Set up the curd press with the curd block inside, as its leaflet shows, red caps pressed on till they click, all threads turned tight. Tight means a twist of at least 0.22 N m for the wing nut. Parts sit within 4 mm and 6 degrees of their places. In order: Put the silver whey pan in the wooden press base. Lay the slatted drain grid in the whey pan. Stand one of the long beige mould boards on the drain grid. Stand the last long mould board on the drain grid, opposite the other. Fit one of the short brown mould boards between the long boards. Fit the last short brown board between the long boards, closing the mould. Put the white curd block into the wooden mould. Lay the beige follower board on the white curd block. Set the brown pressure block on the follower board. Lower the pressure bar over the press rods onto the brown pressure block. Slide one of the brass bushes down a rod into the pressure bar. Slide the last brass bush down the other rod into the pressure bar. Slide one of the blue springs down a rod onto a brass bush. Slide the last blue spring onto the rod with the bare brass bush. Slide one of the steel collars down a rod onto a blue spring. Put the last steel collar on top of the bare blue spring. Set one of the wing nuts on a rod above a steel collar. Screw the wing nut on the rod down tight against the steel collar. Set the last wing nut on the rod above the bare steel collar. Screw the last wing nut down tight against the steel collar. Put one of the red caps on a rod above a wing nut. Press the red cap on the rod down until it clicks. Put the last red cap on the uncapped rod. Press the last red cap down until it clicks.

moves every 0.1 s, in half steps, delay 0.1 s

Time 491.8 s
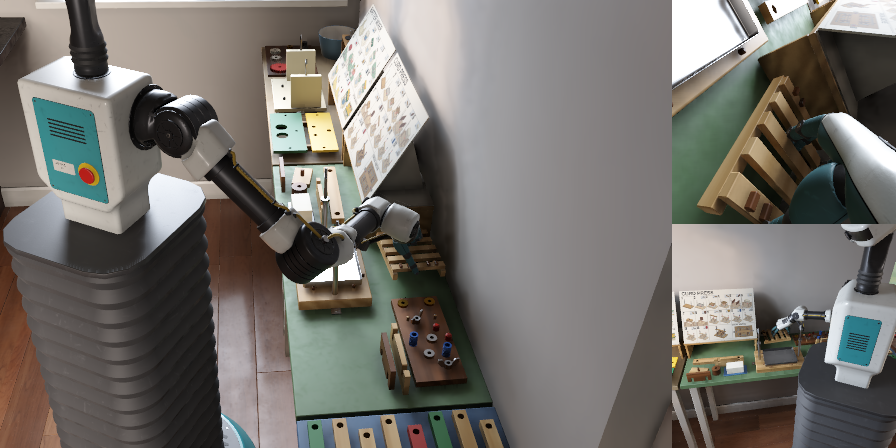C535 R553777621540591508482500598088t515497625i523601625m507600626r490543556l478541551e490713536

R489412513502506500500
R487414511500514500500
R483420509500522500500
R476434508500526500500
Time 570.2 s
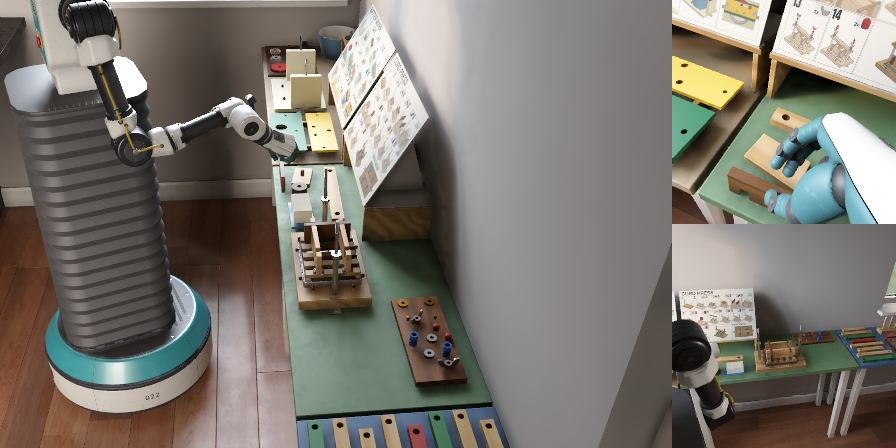C535 R467774735494590543599500514019t515530625i524564625m507564625r490541566l478540559e369740688

hold
hold
hold
R500510502498500500500
R500524504
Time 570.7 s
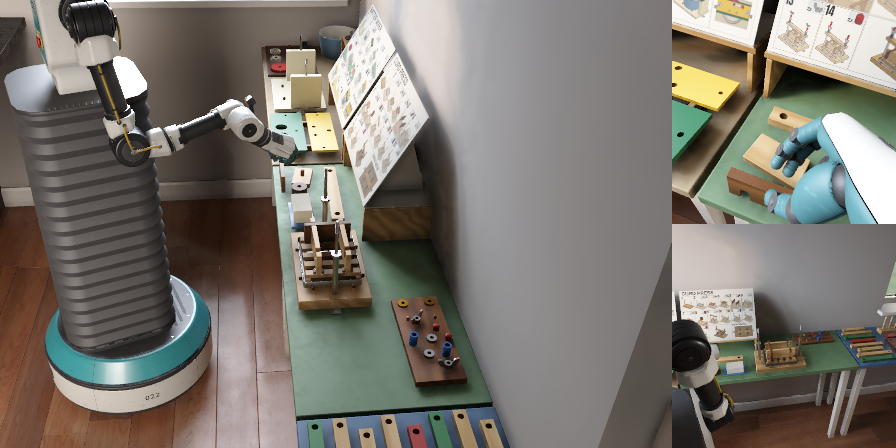C535 R467775735496590544599499511019t515530625i524564625m507564625r490541566l478540559e368740688

R500532504
R500528504
R500526502
R498522502
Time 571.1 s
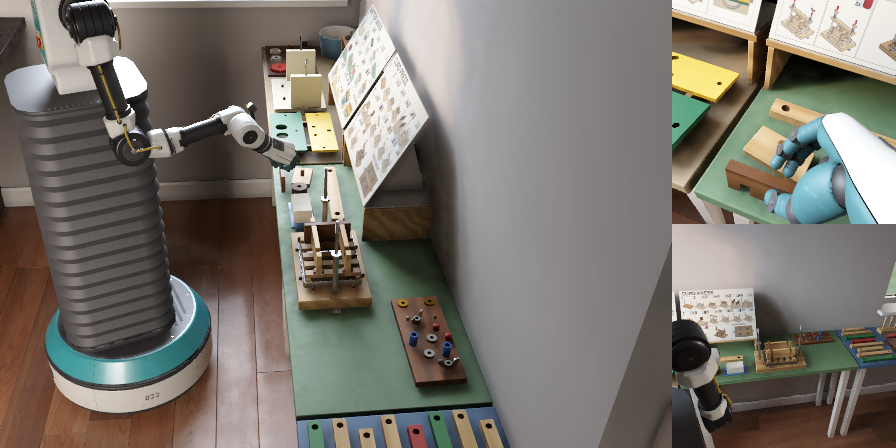C535 R467782736495590543599500511019t515530625i524564625m507564625r490541566l478540559e368740689

R498512502
hold
hold
Rt500507499i500496500m500496500
hold
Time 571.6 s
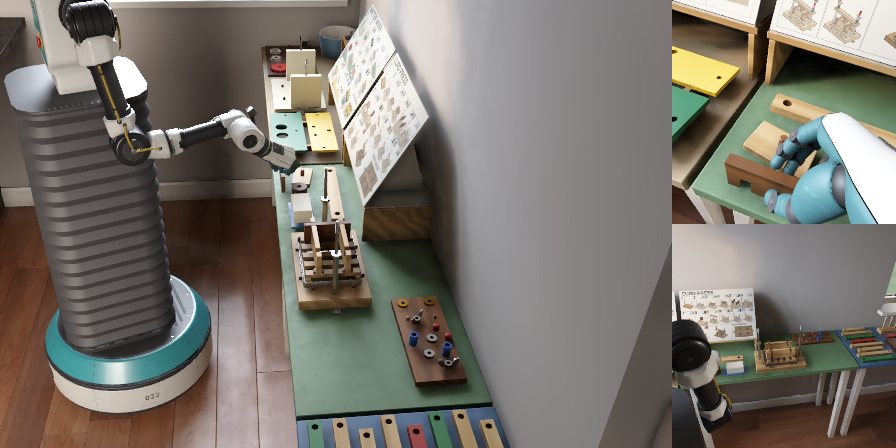C535 R467784736495590543599500511019t515530625i524564625m507564625r490541566l478540559e368741689

Ri500496500m500496500
Rt500504500i500496500m500496500
Rt500498500i499500500m500496500
Rt500502500i499499500m499500500
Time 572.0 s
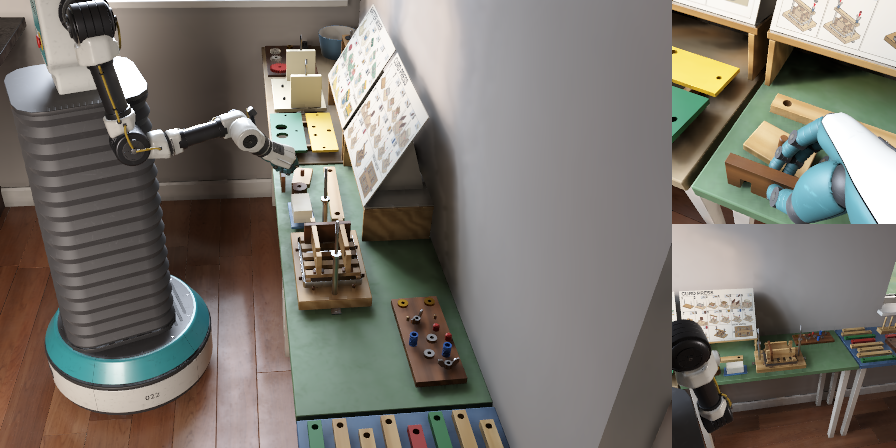C535 R467784736495590543599500511010t515535624i524560625m507560625r490541566l478540559e368741689

Rt501507498i499498499m499499499r500500498l501500499
Rt501512496i499496498m500498498r500500497l501500497
Rt501509496m500497498
Rt500509497i499494498m500495498r500500497
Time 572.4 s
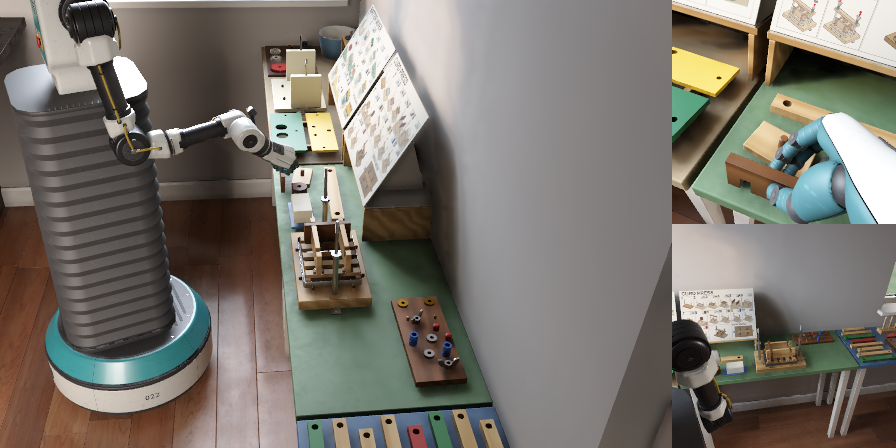C535 R467784736495590543599500511009t516536624i523560625m506560625r490541565l479540558e368741689

Rr500500497l500500498
Rl501501498
Ri500495499r500500497l501501498
Rl500501498
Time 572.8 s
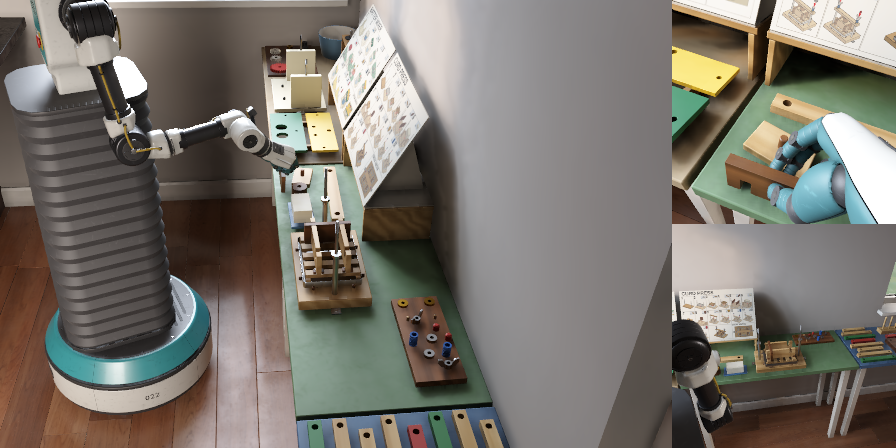C535 R467784736495590543599500511008t515536624i523559625m506559625r491541561l479540555e368741689

R496488496r499500497l500500498
R491470487500504502500
R485456463500514502500r500501498l500501498
R477450431500526500500
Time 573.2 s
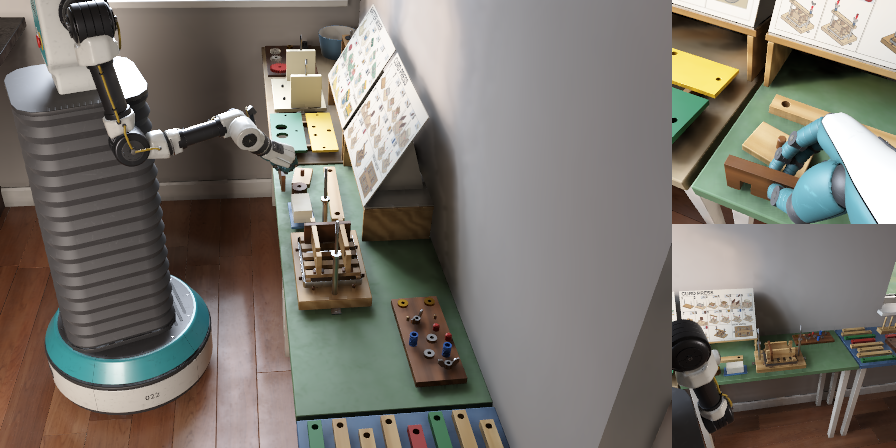C535 R466782735495590544599500510008t515536624i524559625m506559625r490540558l479541553e367741688

R475452405500534500500
R482454393500538500500t501509497r499501499
R494456388500540500500
R504458387498540500500
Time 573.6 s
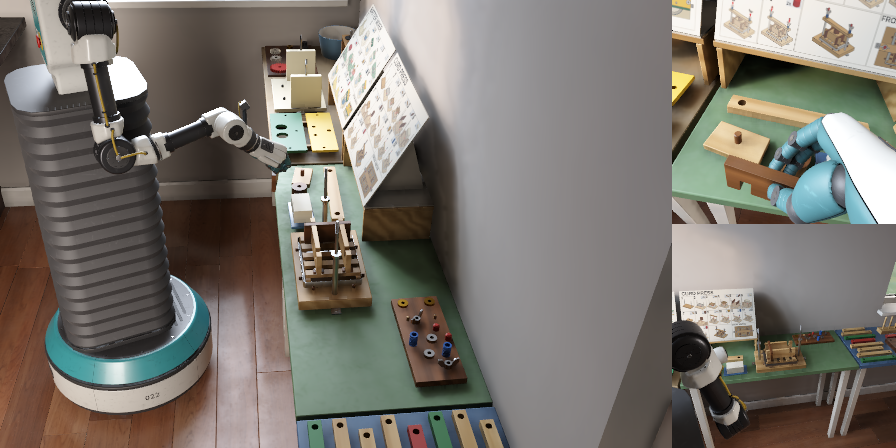C535 R463773718505590544599500489008t515536624i524559625m506559625r490542557l478542551e360739673

R510460389498540500500r500501499
R515462393500540500500
R518462390500540500500
R522462390500540500500
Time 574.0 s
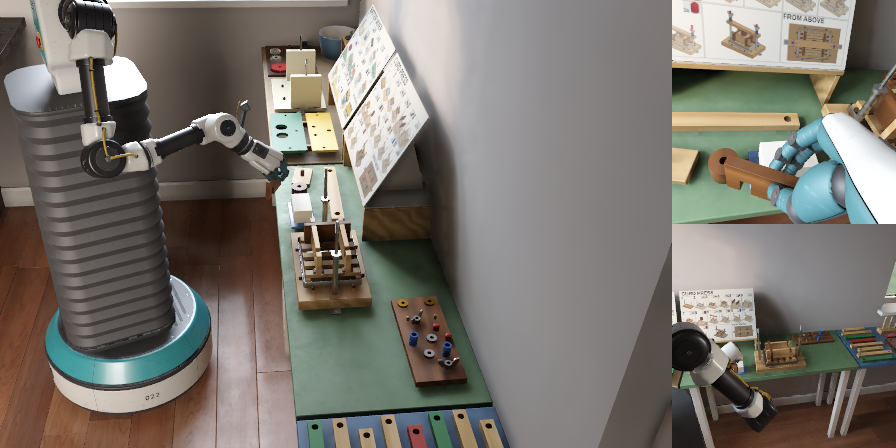C535 R465765695516590540593500462008t515536624i524559625m506559625r490543556l478542551e361729650

R526464392498540500500
R530466392498540500500
R533468393500540500500
R536470391500540500500
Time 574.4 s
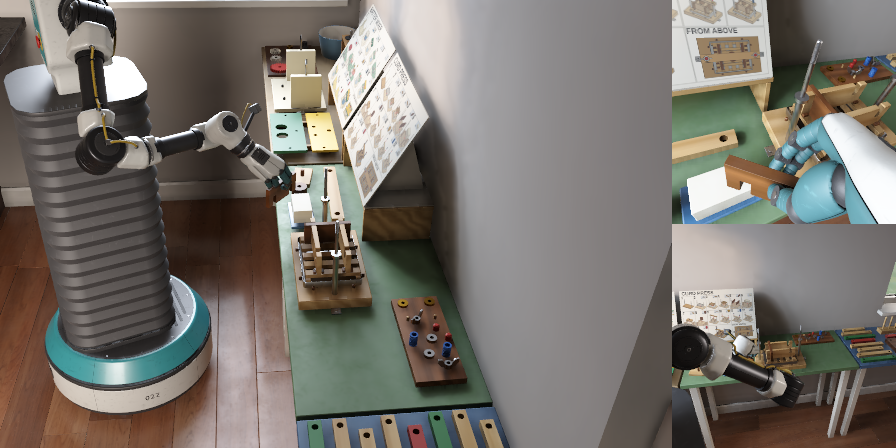C535 R471758672527590534579500439008t515536624i524559625m506559625r490543556l478542551e368710630

R541472393500540500500
R543472395500540500500
R547472394498540500500
R551474396498540498500
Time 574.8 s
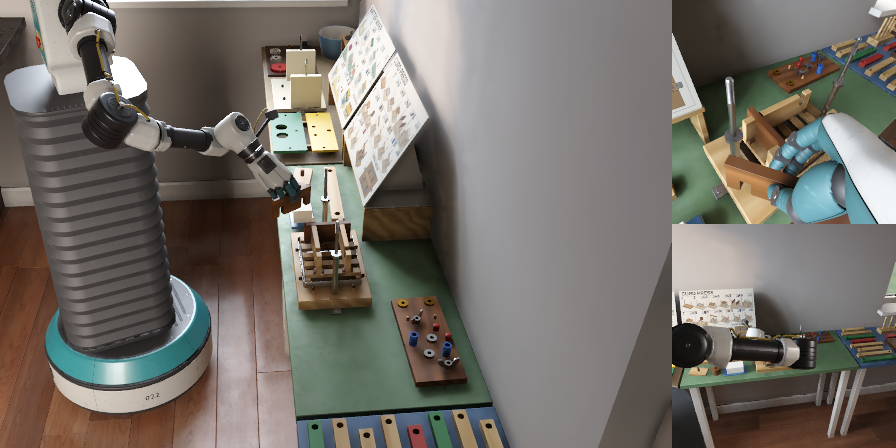C535 R479754650535590526560500420008t515536624i524559625m506559625r490543556l478542551e381683619

R553480398498540498500
R551488404500540500500
R554492414500536500500
R559500424500534500500
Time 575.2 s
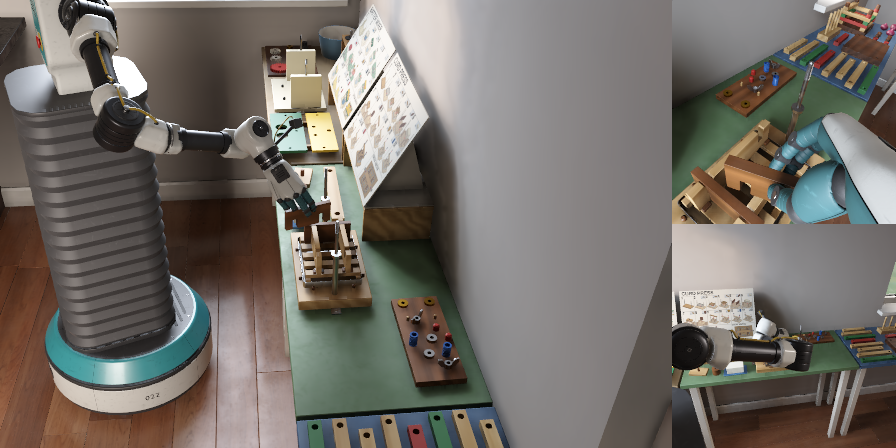C535 R490750629541590516536500407008t515536624i524559625m506559625r490543556l478542551e383693624

R562506438498532500500
R551510458498526500500
R537510477498518500500
R517504491
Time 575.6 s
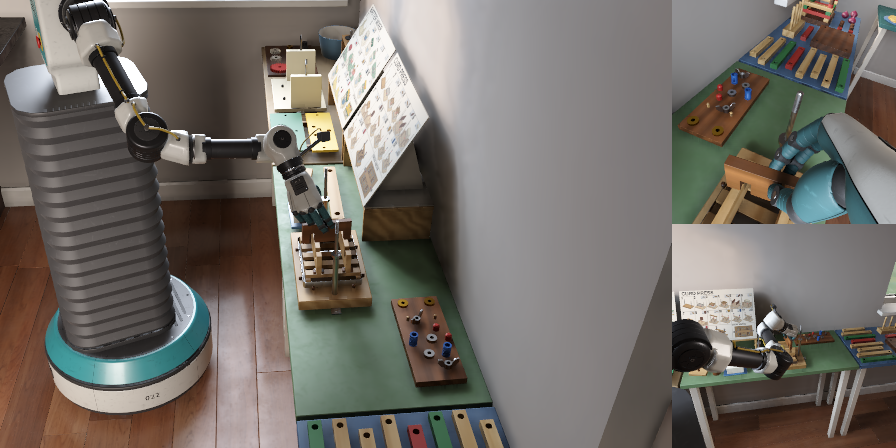C535 R503751614543590506514500401008t515536624i524559625m506559625r490543556l478542551e397709644

hold
hold
hold
Rt502509497i499495498
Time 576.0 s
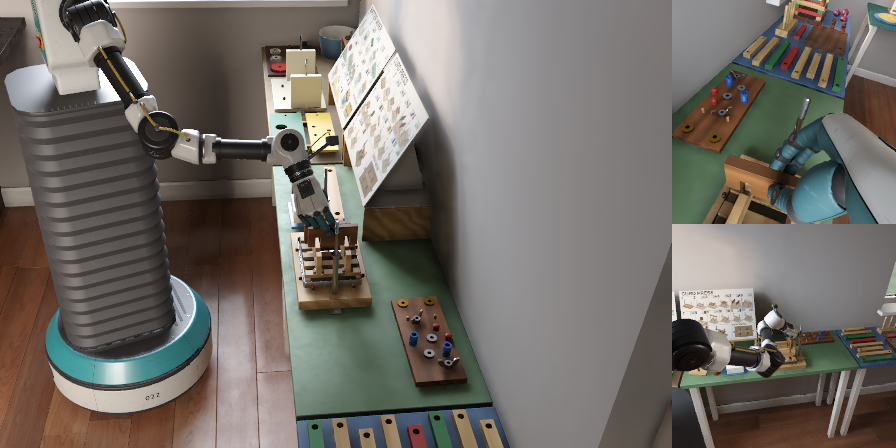C535 R504752613543590505512500401008t515536624i524559625m506559625r490543556l478542551e399709646

R500498504498502500500
R500502504496502498500
R498504504496504498500
R496506502494504496500
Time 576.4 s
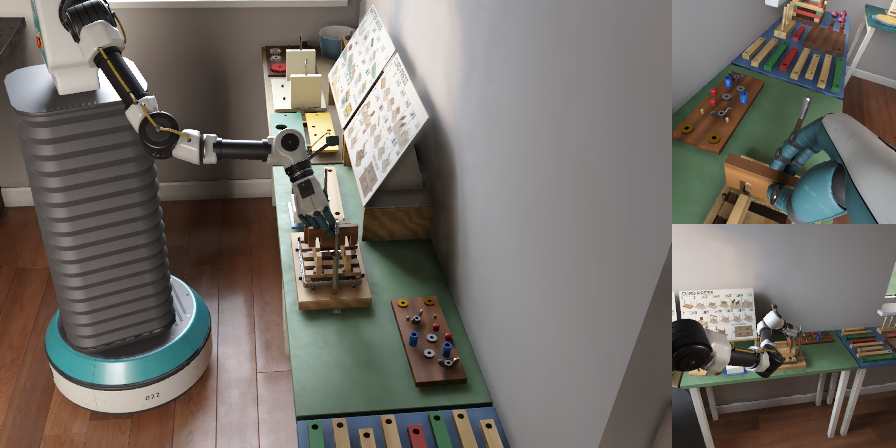C535 R505752613544590503511499401008t516536624i524559625m506559625r490543556l478542551e399710647

R498504502
R498502502496502498500
hold
hold
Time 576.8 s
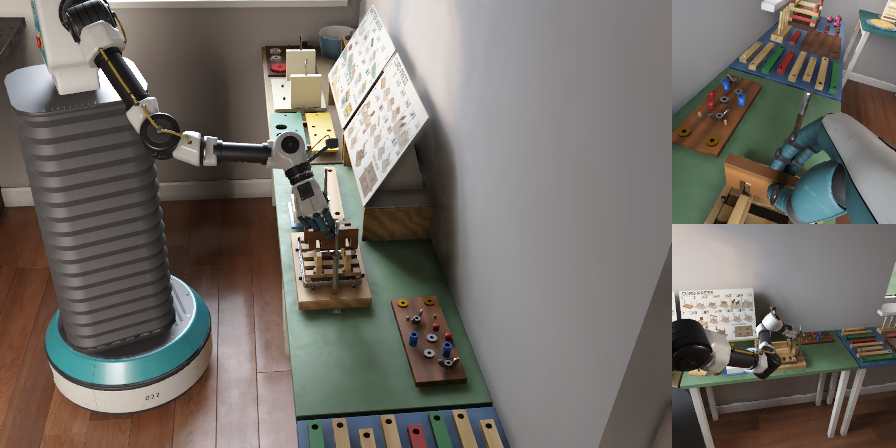C535 R505754613545589500508495400008t516536624i524559625m506559625r490543556l478542551e399712649

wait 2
R496500502
R496506502
R496508500
R498508500
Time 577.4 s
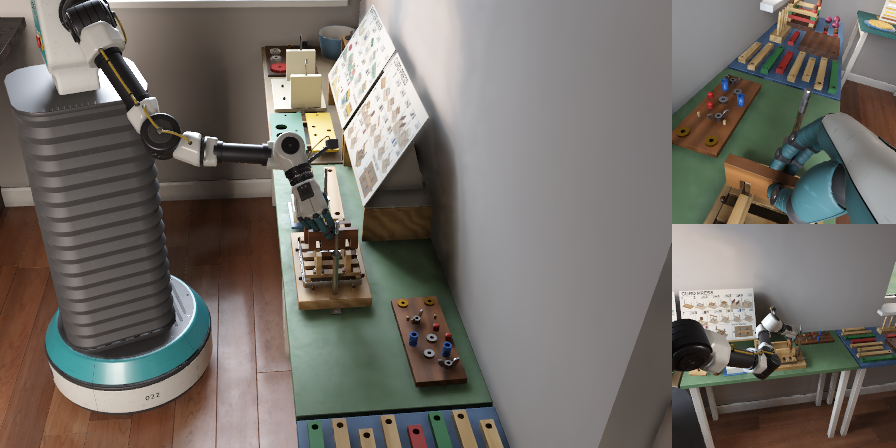C535 R504755613545589499508495400008t516536624i524559625m506559625r490543556l478542551e399712649

R498506500500498502500
R498508502
R498506502
R496508502
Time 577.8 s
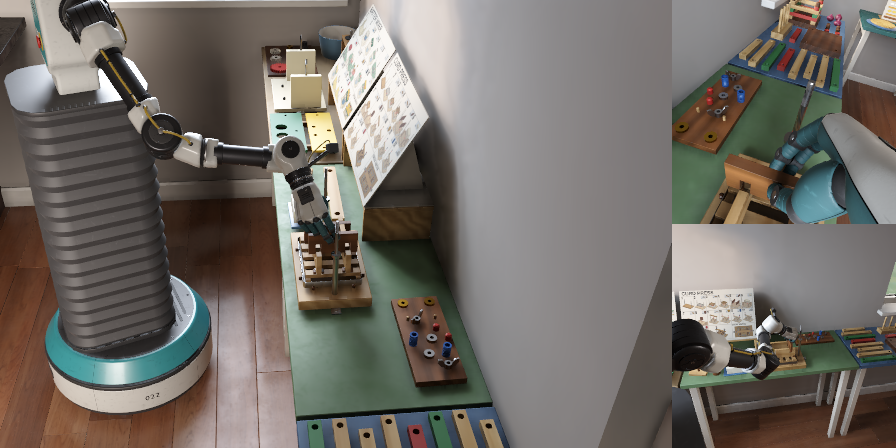C535 R505758613544590500509496401008t516536624i524559625m506559625r490543556l478542551e400713651

R496508500
R498508502
R498506502
R496506502
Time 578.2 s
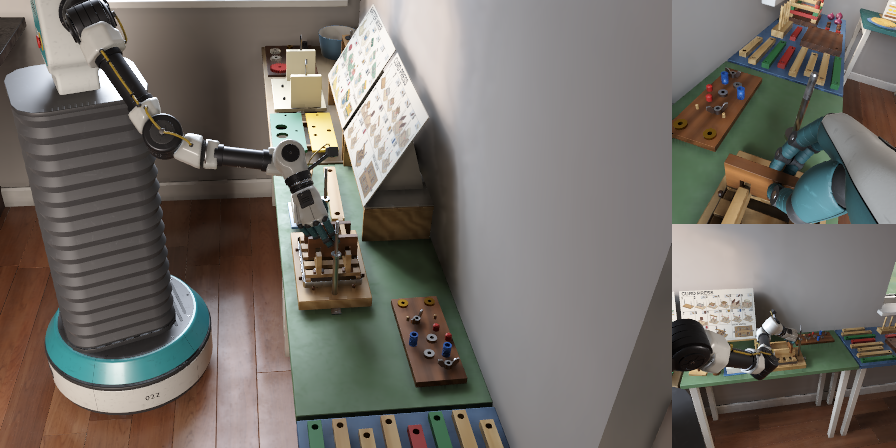C535 R505760613544590500509495401008t516536624i524559625m506559625r490543556l478542551e400713651

hold
R498498502500498500500
hold
R498494500
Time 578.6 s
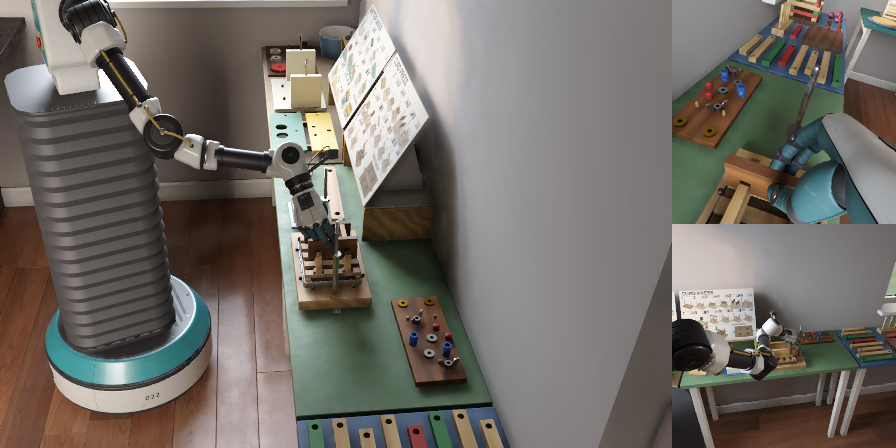C535 R504761613544590500510496401008t516536624i524559625m506559625r490543556l478542551e400714652

hold
R496498502
R496504502
R496508502
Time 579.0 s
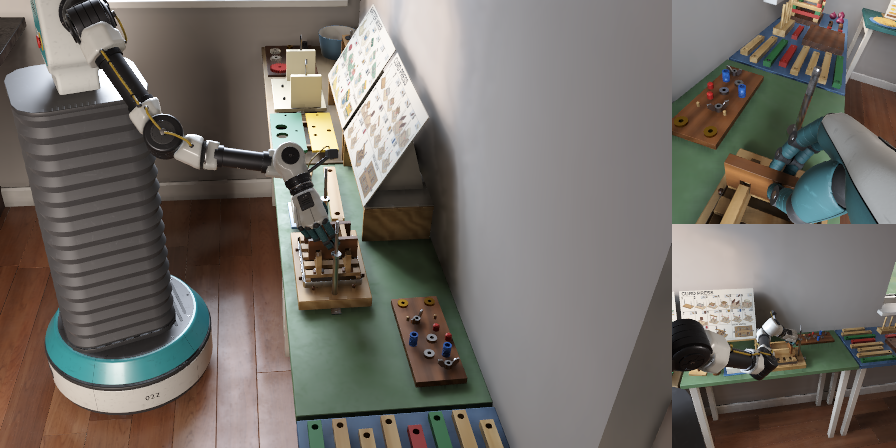C535 R504761613544590500510496401008t516536624i524559625m506559625r490543556l478542551e400714652

R498508500
R498508500498500498500
R498506502
R498506502
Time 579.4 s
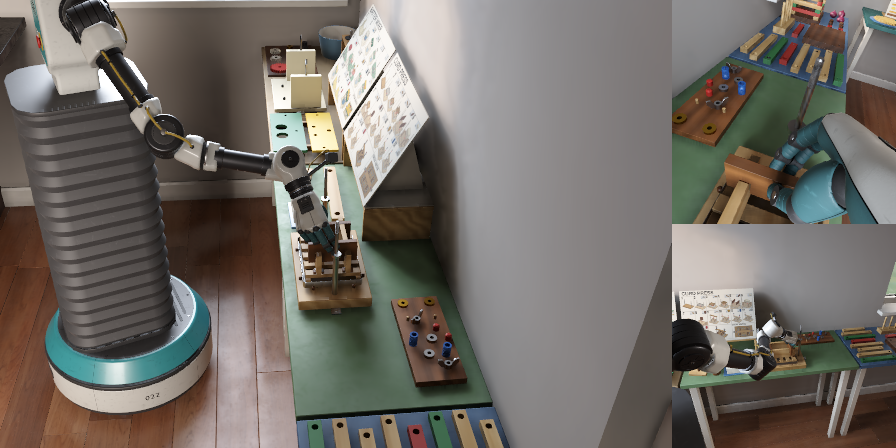C535 R504764613544590500510495401008t516536624i524559625m506559625r490543556l478542551e400714653

R498508502
R496508502
R496508502498498498500
R496508500
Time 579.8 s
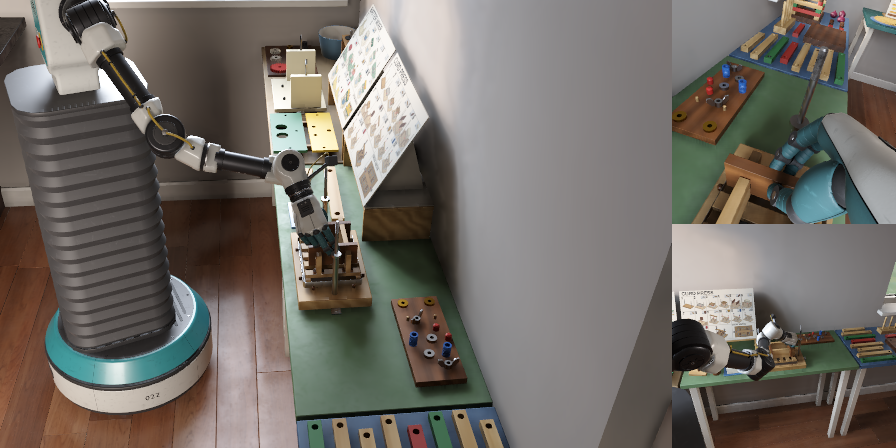C535 R505766613545589500510495401008t516536624i524559625m506559625r490543556l478542551e401715654

R498508500
R498506502
R498506502498500498500
R496504502
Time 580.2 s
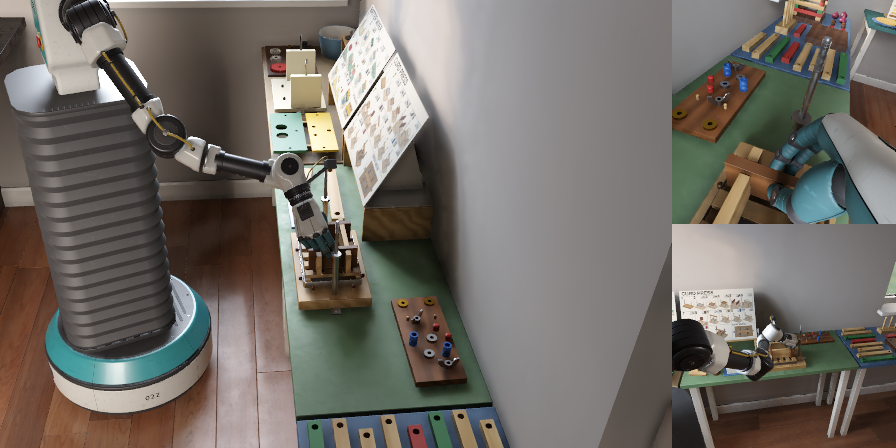C535 R505768613545589499511494401008t516536624i524559625m506559625r490543556l478542551e401715656

hold
R496498500
hold
hold
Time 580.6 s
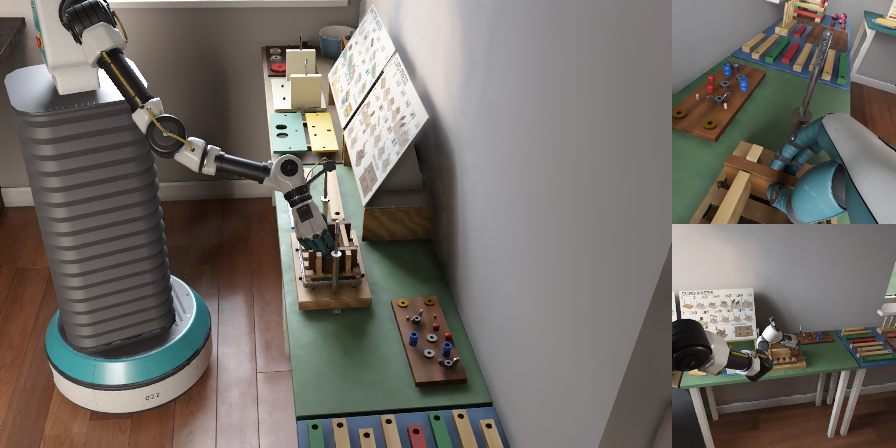C535 R505769613546589499511493401008t516536624i524559625m506559625r490543556l478542551e401716656

Rt500507498i499496499m500497499
Rt500502500i500499500m500499500
Rt500499500i500501500m500501500
Rt500497500i500503500m500504500
Rt500497500i500504500
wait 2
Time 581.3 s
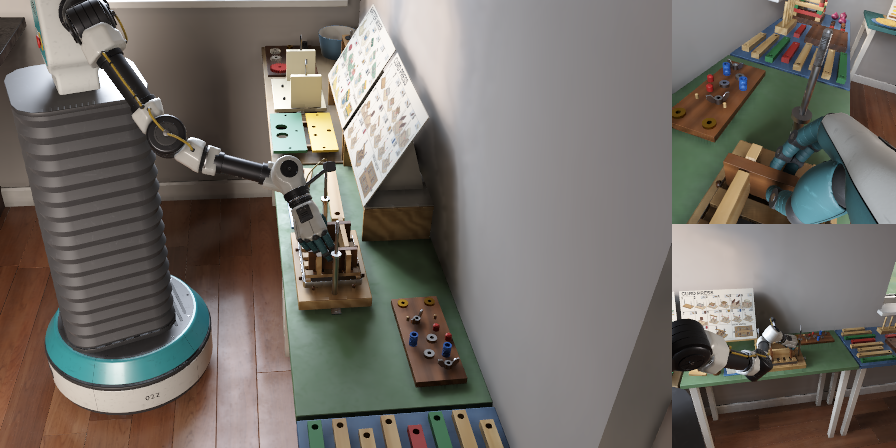C535 R504770613546589499511493401014t516533624i524561625m506562625r490543556l478542551e401716656

Rt500498500m500501500r500498502l500499501
Rr500498506l500499503
Rt500498500i500501500r500500505l500499503
Rm500501500r500500503l501498506
Rr500500502l500499503
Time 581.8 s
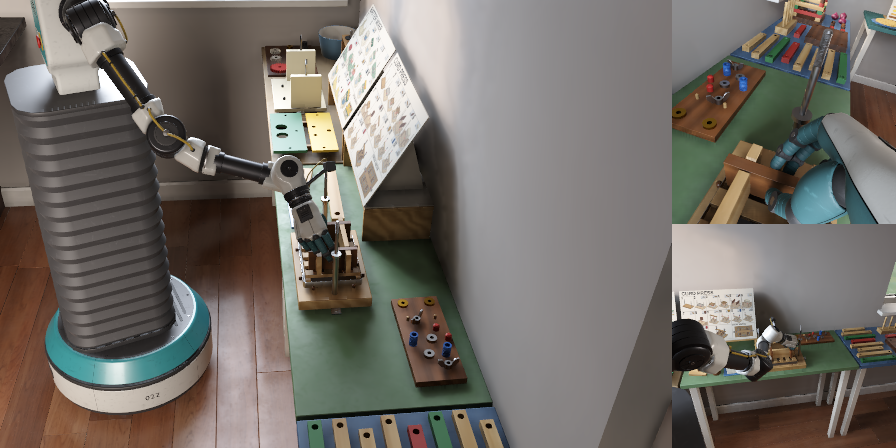C535 R505769613546589499511493401018t516531624i524564625m506564625r490541561l478541554e401716656

Rr500500502l500500503
Rt500499500r500500502l500500502
R498482502r500500502
R496462502t500498500i500502500m500502500r500500502
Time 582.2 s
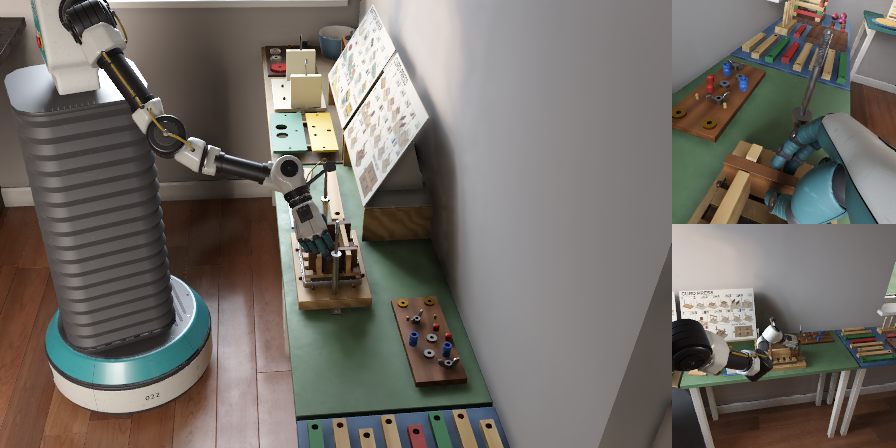C535 R505769613546589499511493401020t515530624i524564625m506564625r490541564l478539558e401716656

R485448511500490504500t500486500i500513500m500513500l501500501
R464452527501478510500t500478500i500522500m500522500r500500501
R447460544499464516500r500499501
R436472563496454522500
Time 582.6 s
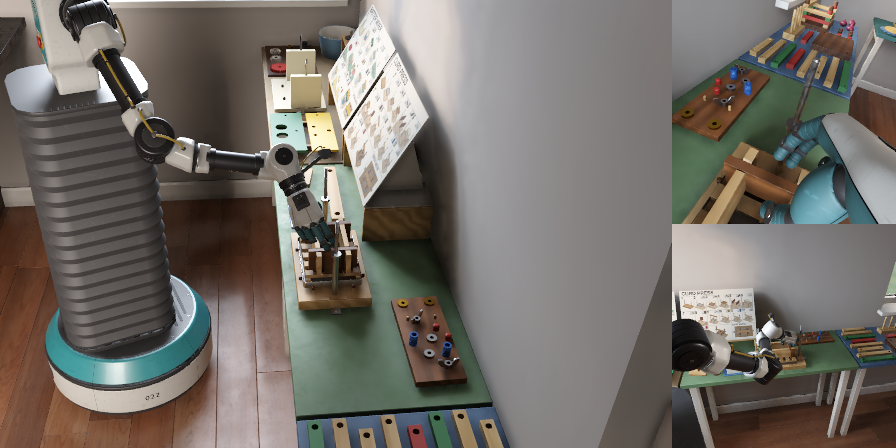C535 R500761616542591503520493402051t515514624i524580626m507580625r490541565l479539559e395714648

R433480581494446525500m500503500
R436492595492442527500
R443500600490442527500
R453510606488442525500
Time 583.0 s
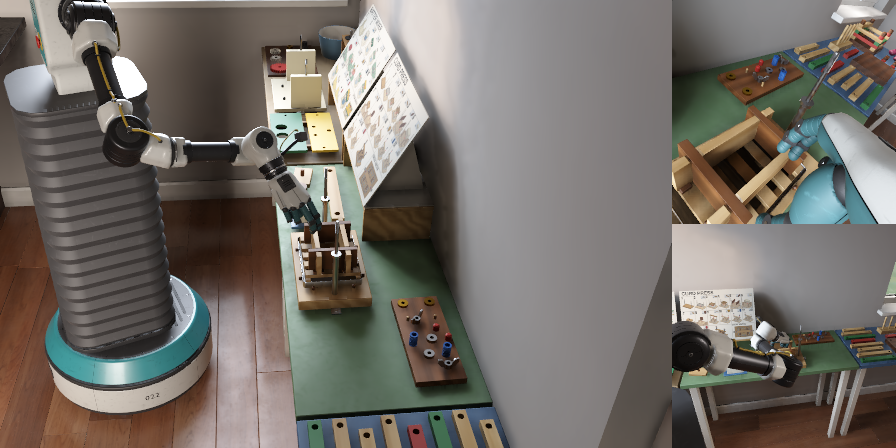C535 R486759634522597509558495419064t515507624i524586625m507586625r490540566l479539559e381705630

R462514609484442523500
R470520612483442519500
R478524614481442517500
R486530613479442516500
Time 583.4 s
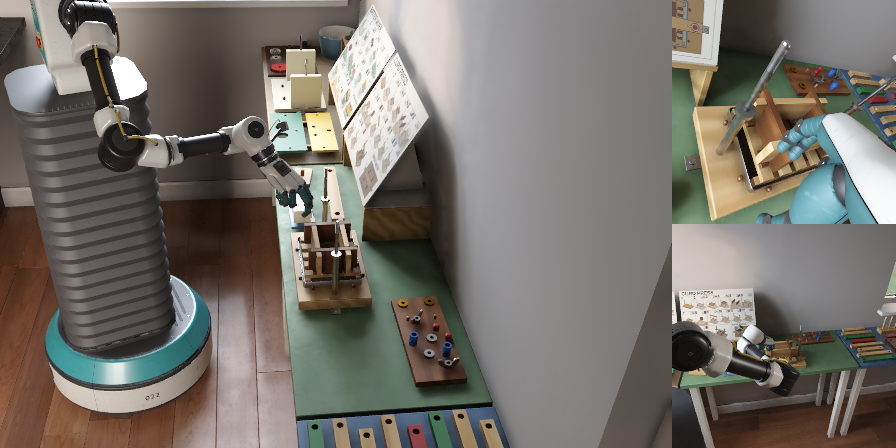C535 R479762653507600504583496444064t515507624i524586625m507586625r490540566l479539559e379711634

R494532615477442514500
R504534612475444512500
R512538609475444510500
R523538603476446506500
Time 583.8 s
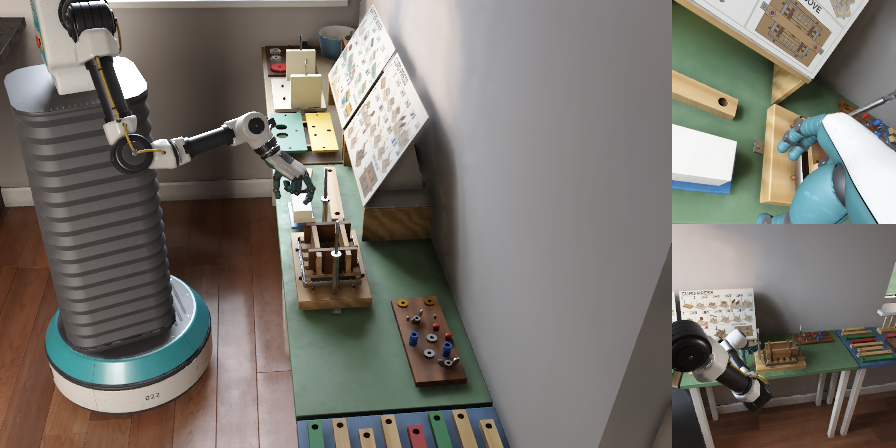C535 R478770677499599487599499485064t515507624i524586625m507586625r490540566l479539559e378732663

R528534588478452502500
R525524564484464499500
R517516541488476499500
R509506519494486500500
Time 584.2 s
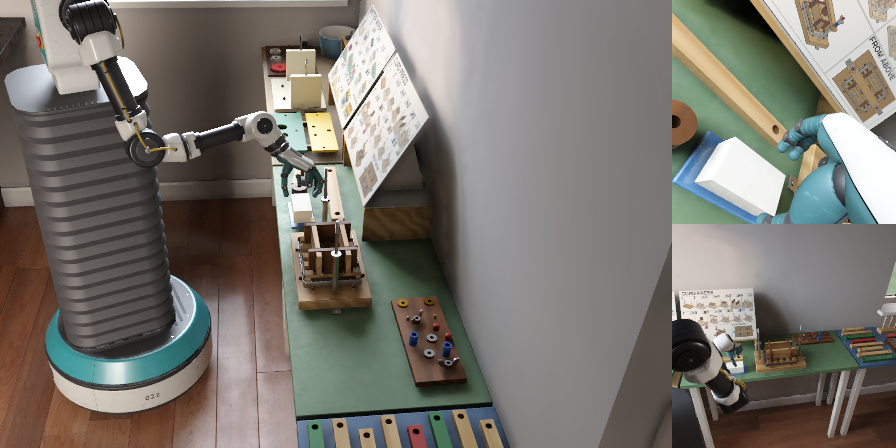C535 R483776690503597476599500510064t515507624i524586625m507586625r490540566l479539559e381736677

hold
hold
hold
R496510502
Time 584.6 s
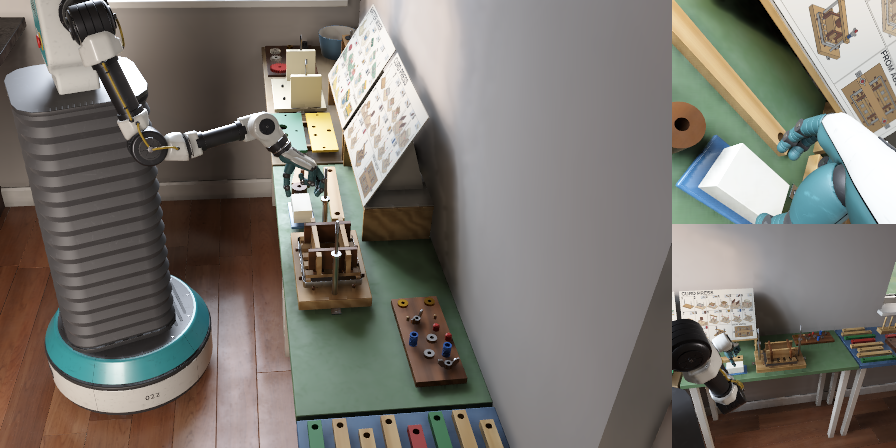C535 R484777691503597474599501514064t515507624i524586625m507586625r490540566l479539559e382736680

R494524502500502498500
R494532502
R496530500
R498526502
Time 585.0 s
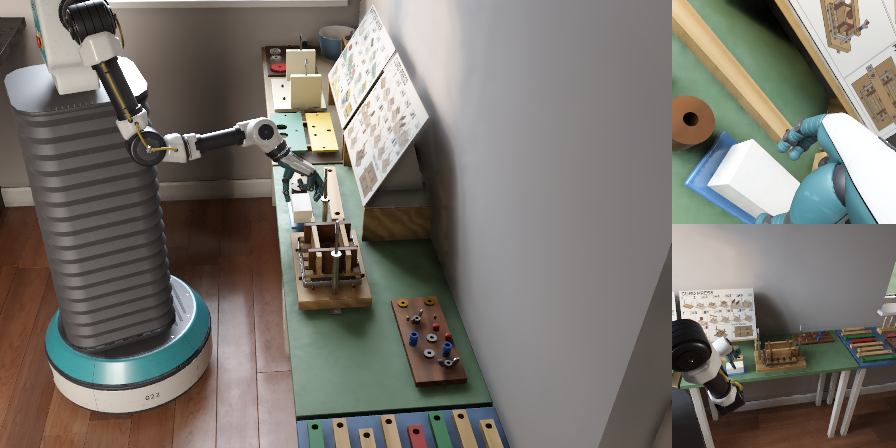C535 R483782691504596474599500514064t515507624i524586625m507586625r490540566l479539559e380736680

R498522502
R498510502
hold
hold
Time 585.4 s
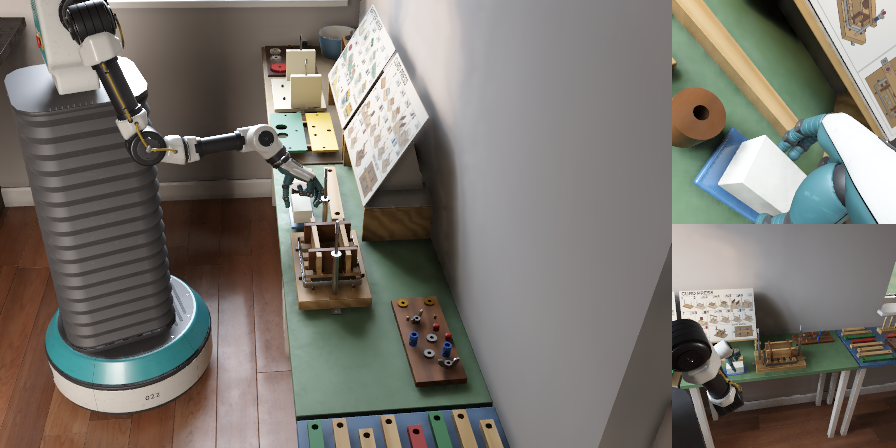C535 R483786691504597474599500514064t515507624i524586625m507586625r490540566l479539559e380737682

hold
Rt500513500i500488500m500488500
hold
Rt500502500i500497500m500496500
Rt500506500i499498500m500499500
